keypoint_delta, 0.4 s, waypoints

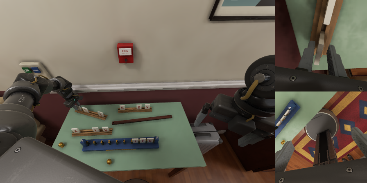R 243 319 142, 0 100 0, 86 0 -50, 110. L -499 732 535, 2 100 5, -30 5 -95, 24. Head 20 45. Camera 788, 0 71 70, 100 0 0

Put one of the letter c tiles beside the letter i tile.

R500500499500500500501500502 L500501500508498523494500477 E499502
